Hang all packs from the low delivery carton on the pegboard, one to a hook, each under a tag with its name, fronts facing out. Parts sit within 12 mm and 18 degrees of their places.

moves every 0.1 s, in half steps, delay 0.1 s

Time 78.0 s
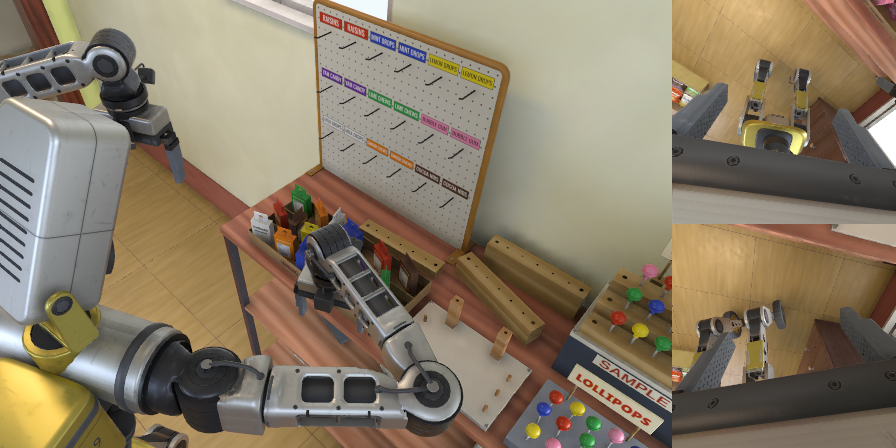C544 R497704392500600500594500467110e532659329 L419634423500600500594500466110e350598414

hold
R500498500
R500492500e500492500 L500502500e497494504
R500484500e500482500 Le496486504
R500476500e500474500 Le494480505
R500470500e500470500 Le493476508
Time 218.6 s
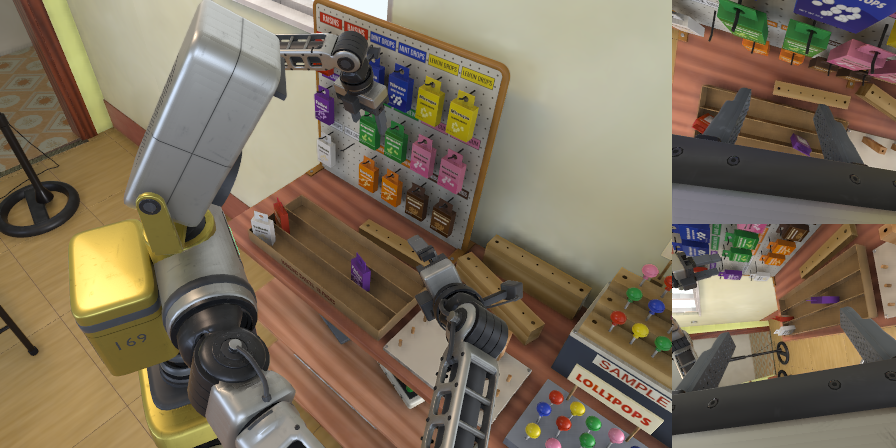C544 R539658386489547588544581462110e517645273 L516664494523594527576500435067e436621502

L428606478504492498500e440542514
L431608483504490498500
L433608487504490496500
L437608491504490496500
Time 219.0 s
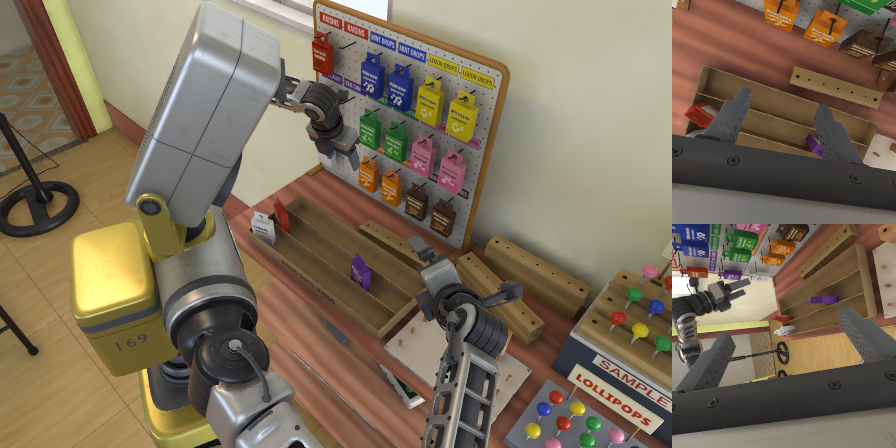C544 R539659386489547588544581462110e517645273 L503684490523592531580500440067e427628504

L440610496504492498500
L445606498504494498500
L460584500502496499500
L476556501502498499500
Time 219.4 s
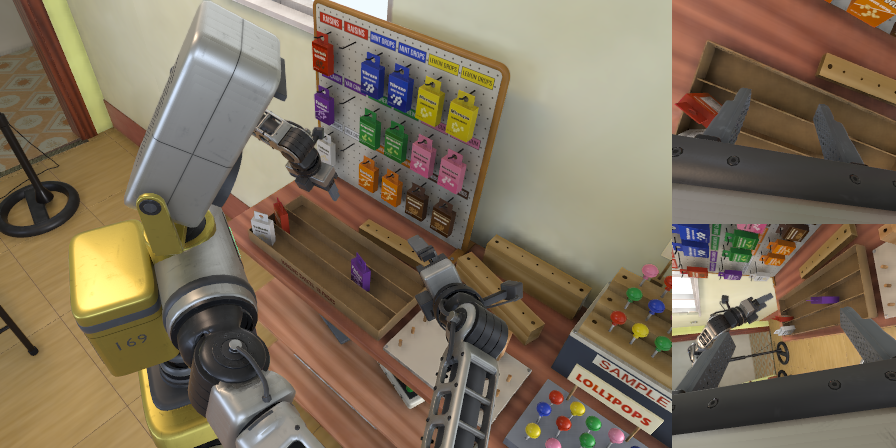C544 R539658386489547588544581462110e517645273 L490709490523591535583500444067e417638505

L489528501
L497510499
hold
hold
hold
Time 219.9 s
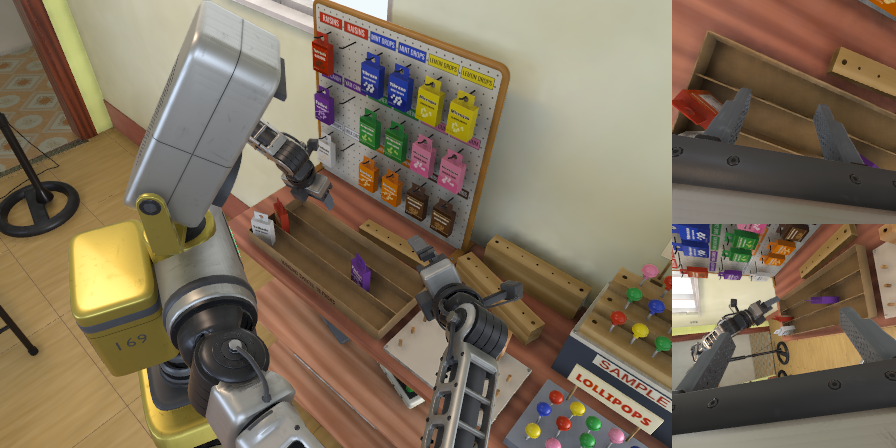C544 R539659386489547588544581462110e517645273 L489712490523591535583500445067e417639505

hold
hold
L501498502
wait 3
B496500505
B483500518
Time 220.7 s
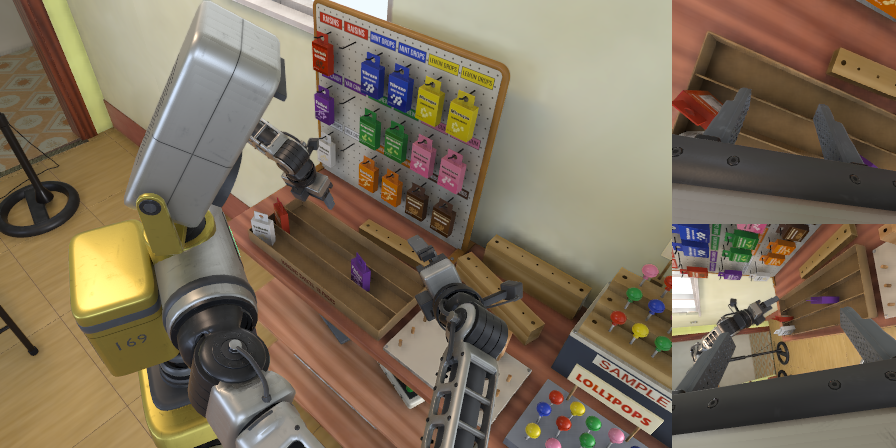C544 R539659386489547588544581462110e517645273 L489712490523591535583500445067e416639504

B467499534
R493496499 L493498499 B457498545
B456498546
B465499537
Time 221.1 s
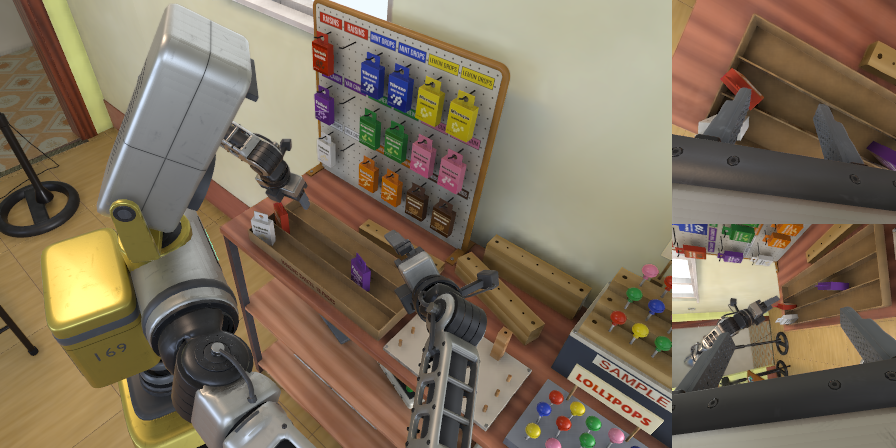C544 R527658391481547586547581466110e515645276 L468712489520591537588500452067e395639498

B481500520
hold
L507502501
hold
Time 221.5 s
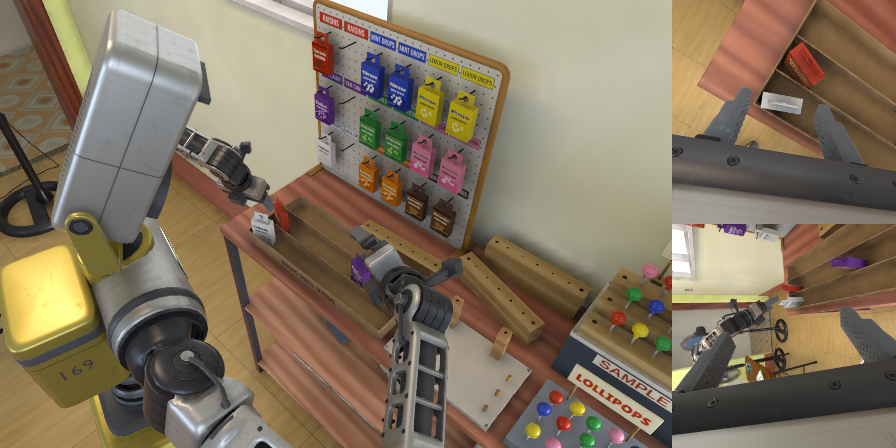C544 R517658393475547585549581469110e513645278 L451712487518591538591500458067e377639491

hold
hold
hold
L498518501500496500500
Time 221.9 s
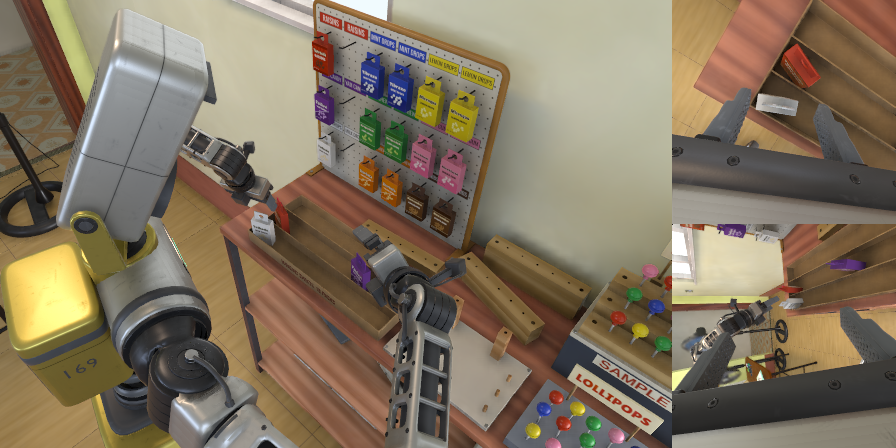C544 R517658393475547585549581469110e513645278 L452712487518591538591500458067e378639491

L496538502500490500500
L497556504
L499564503500496500500
L498562501
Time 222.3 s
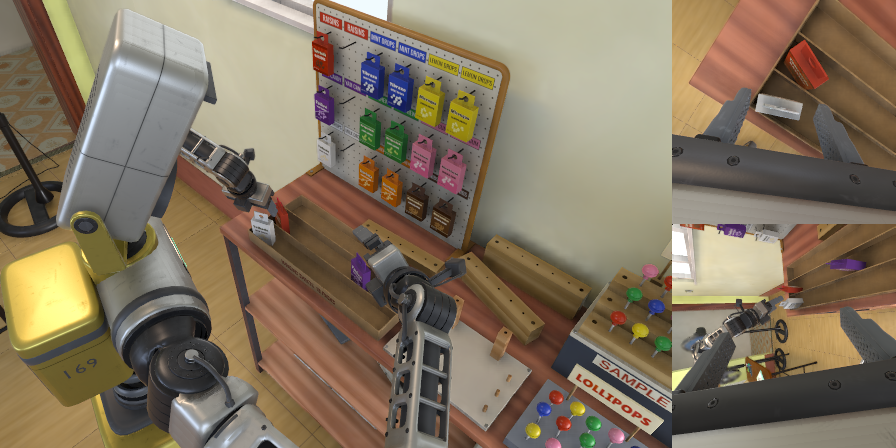C544 R517658393475547585549581469110e513645278 L451719488516591539593500462067e381641492

L499552498
L500540500
L500532500
L500518500
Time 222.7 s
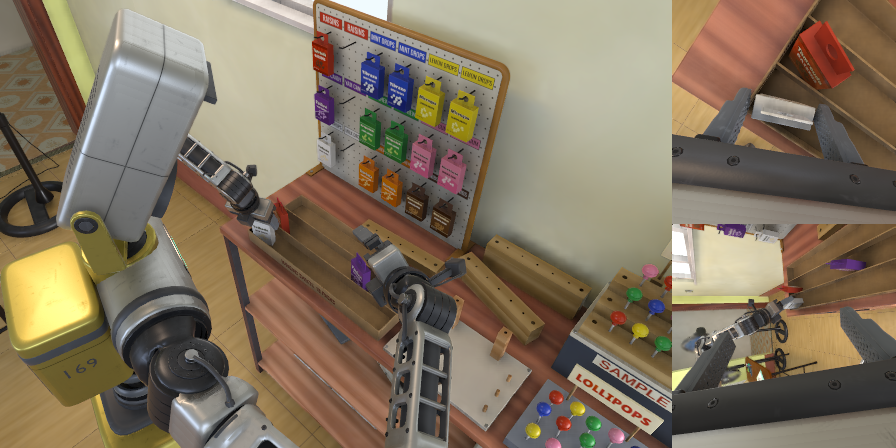C544 R517658393475547585549581469110e513645278 L451731488516591539593500463067e386645492

hold
hold
L500498500500500500486
hold
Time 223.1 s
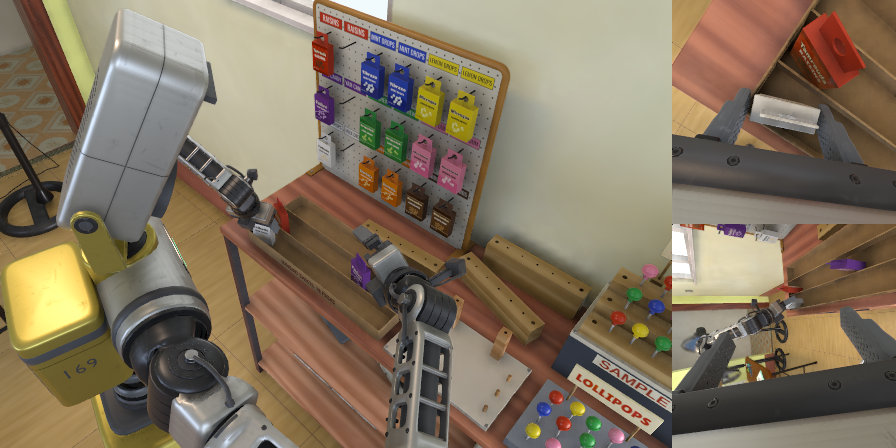C544 R517658393475547585549581469110e513645278 L451733488516591539593500463065e387645492

L500500500
hold
hold
L500500500500500500497
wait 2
L500474500
L500444500e479474499
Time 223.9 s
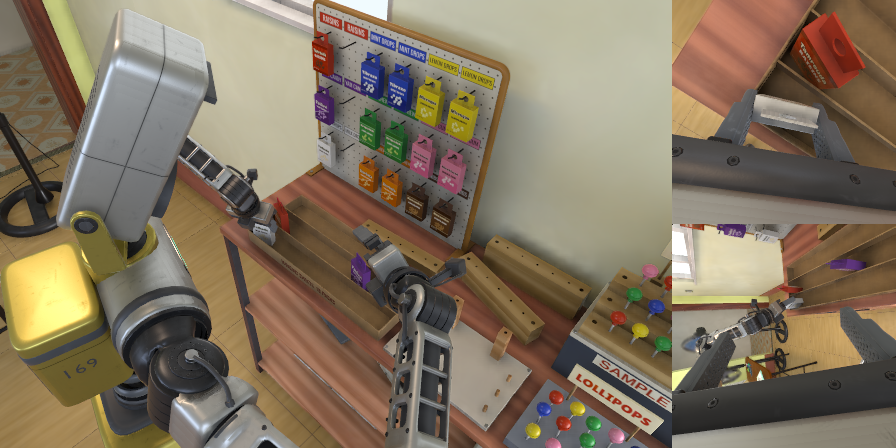C544 R517658393475547585549581469110e513645278 L451733488516591539593500463055e387645492

L500406500
L504382503
L517388516500504500500
L537408533500508500500
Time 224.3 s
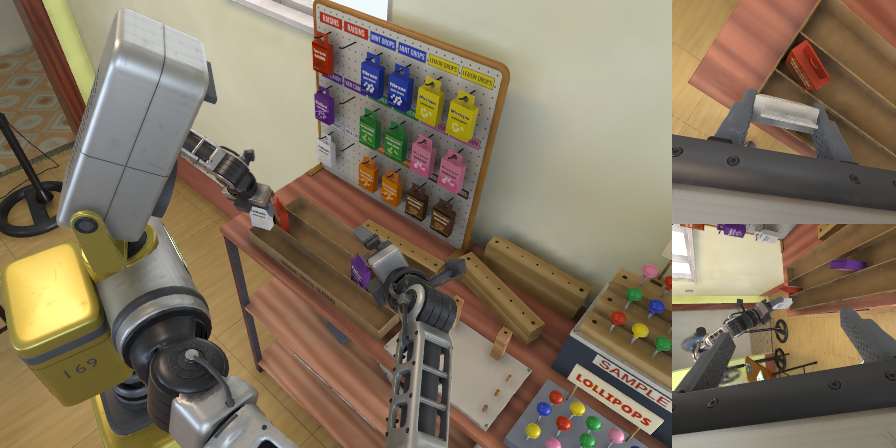C544 R517658393475547585549581469110e513645278 L451715488516591539593500463055e380640491

L565434559501514502500
L589456581501520502500
L604480591500524500500e572480511
L605498595499524498500e582482508
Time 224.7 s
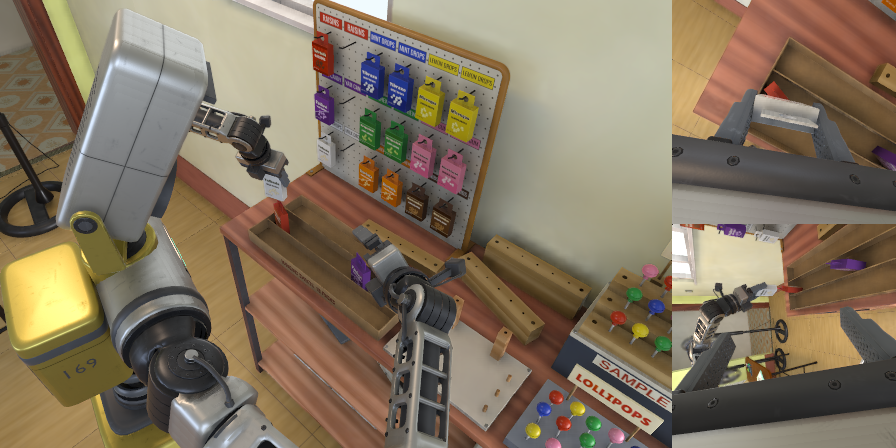C544 R517658393475547585549581469110e513645278 L464700500519591538589501454054e384636492

L605514595502524499500
L602528592502524499500
L594540585500524500500
L586550578500522500500
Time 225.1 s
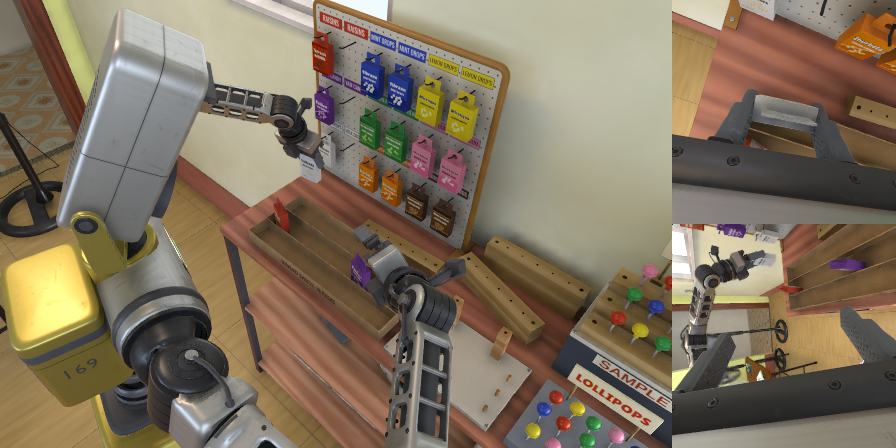C544 R517658393475547585549581469110e513645278 L486702519525591533579500439054e403635493

L565556559502516499500
L542554539
L520536521
hold
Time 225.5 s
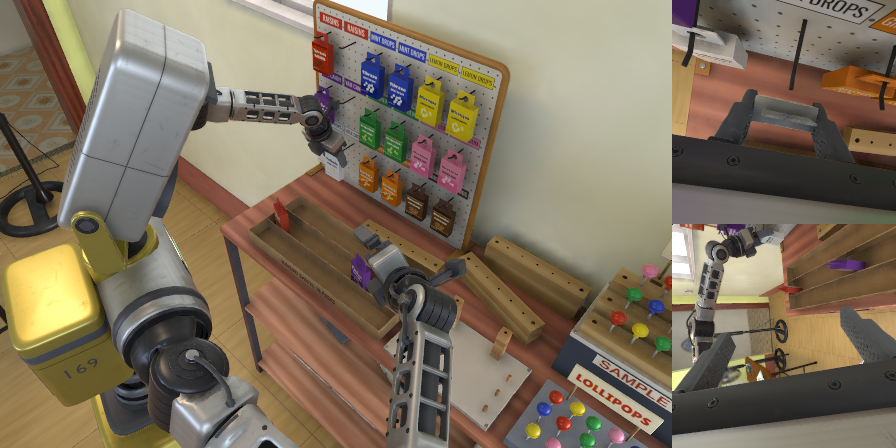C544 R517658393475547585549581469110e513645278 L501713532529591530572500430054e422644489

hold
hold
hold
hold
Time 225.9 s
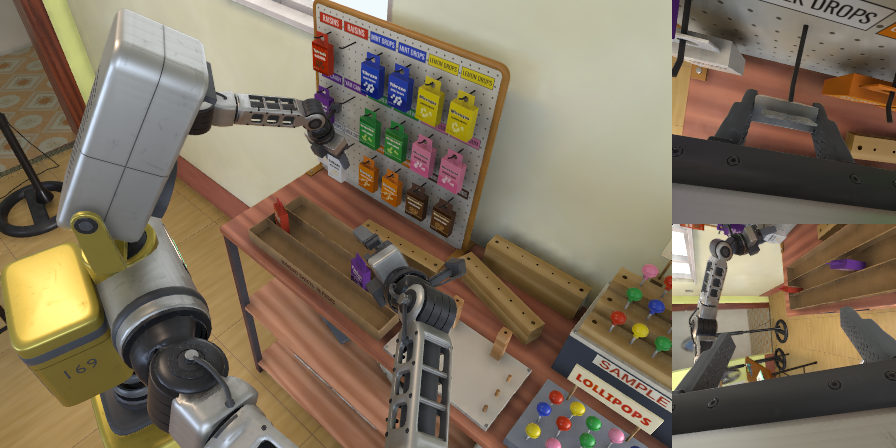C544 R517658393475547585549581469110e513645278 L502714533529591531572500430054e422644489

hold
L500502500
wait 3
L508504507
L518508518
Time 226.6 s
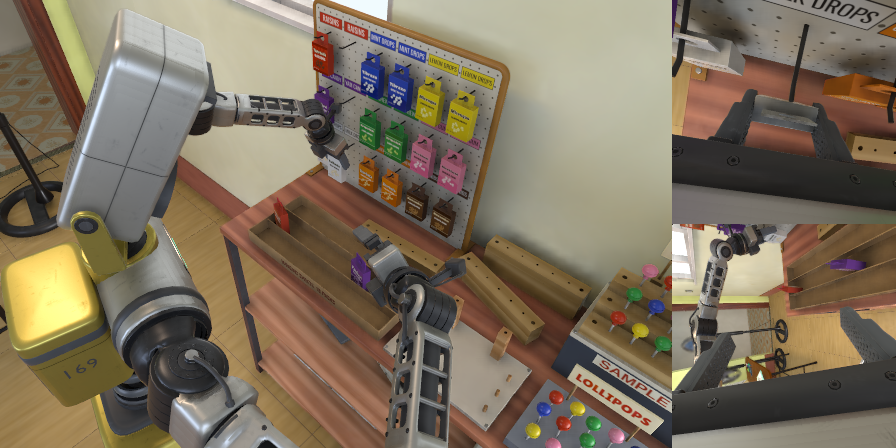C544 R517658393475547585549581469110e513645278 L502714533529591531572500430054e422644489

L523510524
L523510524501502497500
L522510522
L520508521
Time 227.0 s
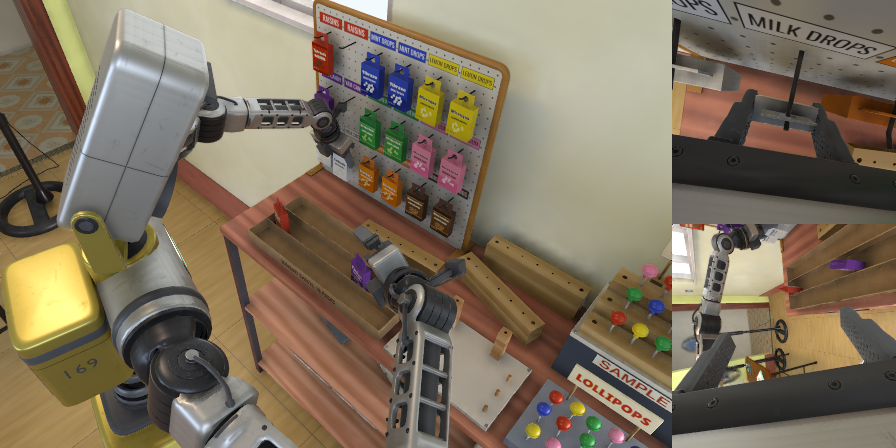C544 R517658393475547585549581469110e513645278 L506716538530590530571500430054e431649484

L513504513
L504502504
hold
hold
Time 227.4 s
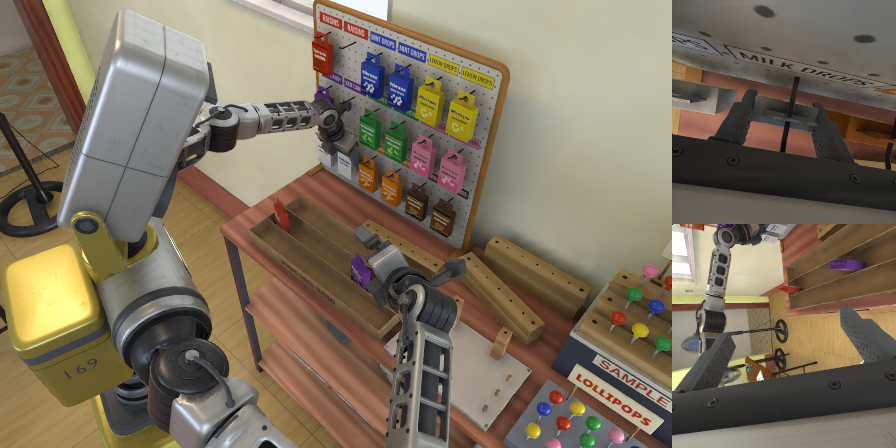C544 R517658393475547585549581469110e513645278 L509717540530590530571500430054e436651482

L500500500500500500512
hold
hold
hold
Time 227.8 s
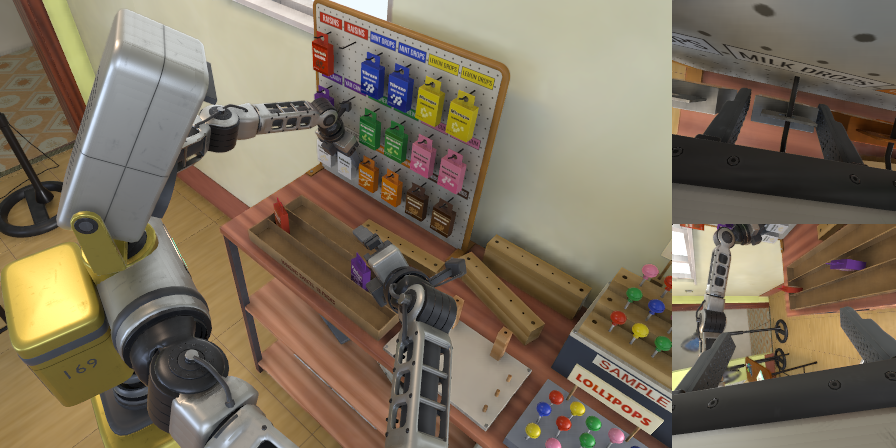C544 R517658393475547585549581469110e513645278 L509717540530590530571500430066e436651482

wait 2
L486500485
L471500468e436468538
L459498449
L460496428500502500500
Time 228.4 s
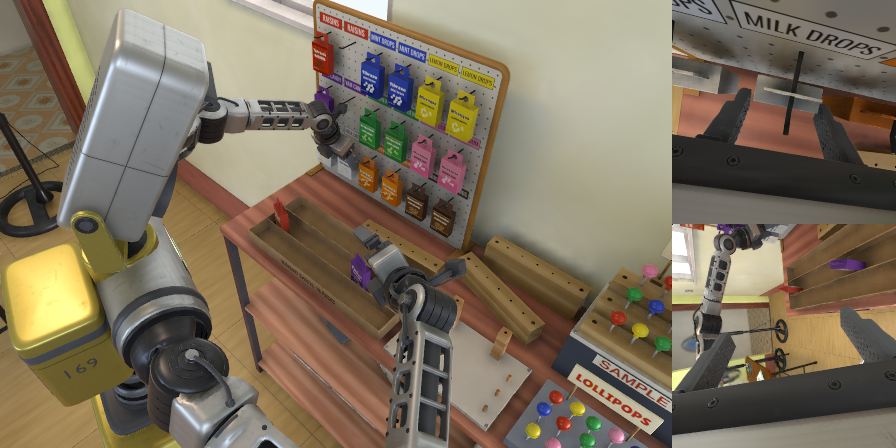C544 R517658393475547585549581469110e513645278 L503717534530590531571500430066e425645488

L464494415500506500500
L475490396502508499500
L487486375502510499500
L505484361501514497500e487484504
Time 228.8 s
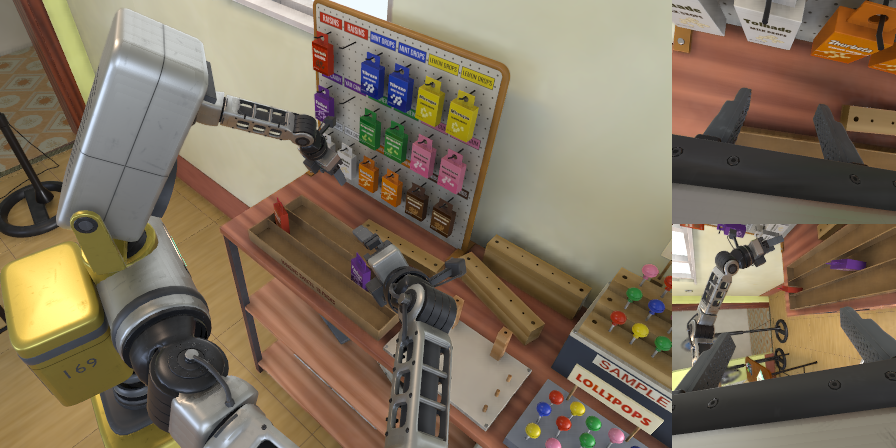C544 R517658393475547585549581469110e513645278 L498715516532590531568500427066e414641491

L518484361501514497500e514488497
L530484362503514496500e534488492
L537486363503514496500e555496486
L541490363501514497500e568500479
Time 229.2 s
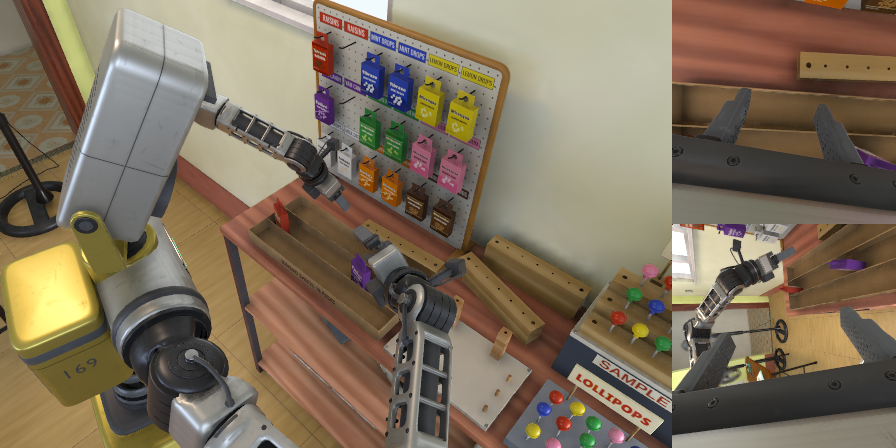C544 R517658393475547585549581469110e513645278 L503712483538588529560500420066e418638490

L545492366501512497500e576502473
L549502370501512497500e586506462
L551512378501512497500e589510455
L541522408502508499500e569518459
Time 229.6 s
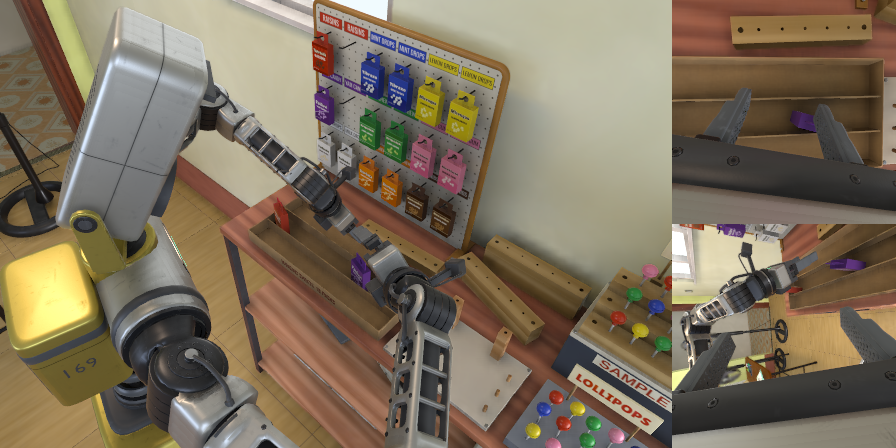C544 R517659393475547585549581469110e513645278 L513712455542587526552500415066e436639482

L523530444
L510524475
L504510494
L502502499499502498500
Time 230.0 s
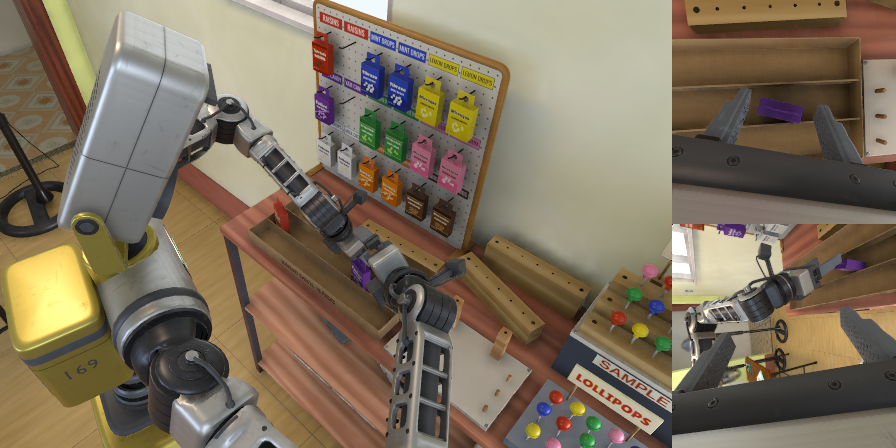C544 R517658393475547585549581469110e513645278 L516716448542587526551501414066e442642478

hold
hold
L500524500500502500500
L503546501
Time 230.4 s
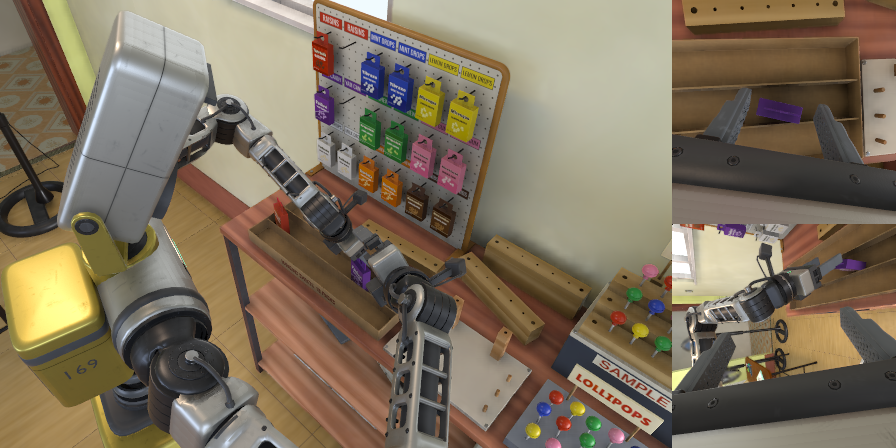C544 R517658393475547585549581469110e513645278 L516717448543586525551500414066e442643478

L503560501500502500500
L500560500e506530490
L498552501
L500538500
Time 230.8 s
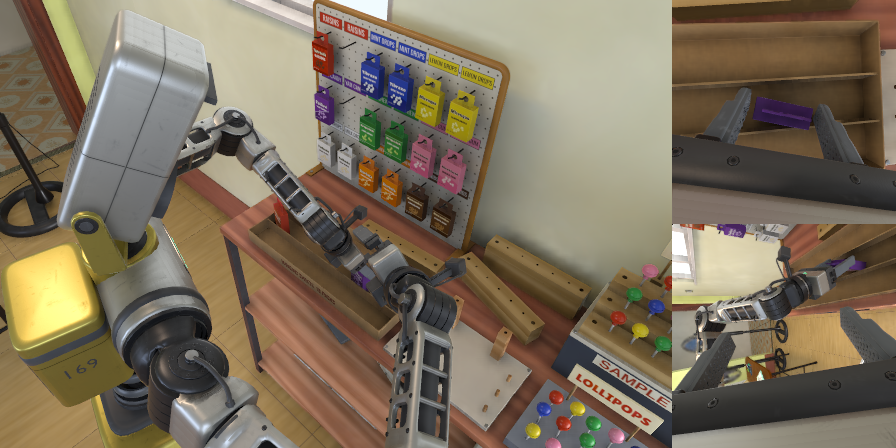C544 R517658393475547585549581469110e513645278 L516729448543587525550500413066e443649477

L500522500
hold
hold
L500498500500500500486
